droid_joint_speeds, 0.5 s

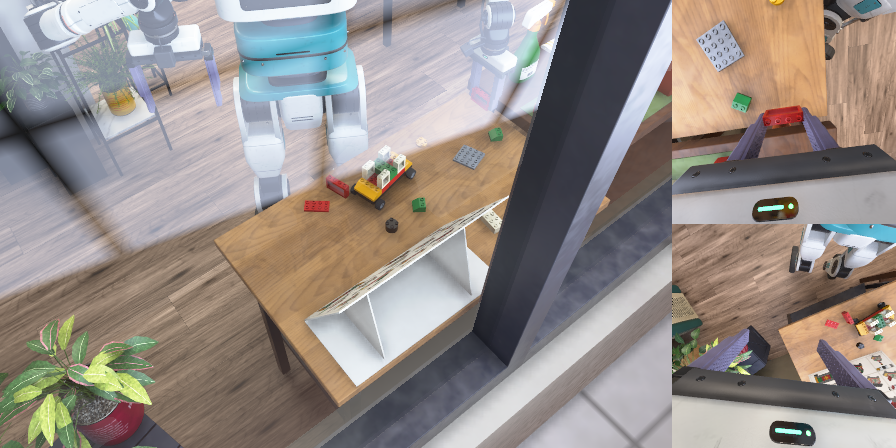R joints 98 50 -66 113 -72 115 -112, 377 -226 372, 0 0 -100, 0 100 0, 128. L joints 85 131 -119 128 -109 62 -58, 125 501 63, 0 0 -100, -86 -51 0, 63. Torso joints 395. Base. Camera 1349 43 1215, -59 1 -81, 9 99 -5

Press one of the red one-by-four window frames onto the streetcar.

[0.00, 0.00, 0.00, 0.00, 0.00, 0.00, 0.00, 0.00, 0.14, -0.49, 0.28, 0.33, 0.09, 0.43, 0.92, 0.59, 0.001, 0.000, 0.000, 0.000]
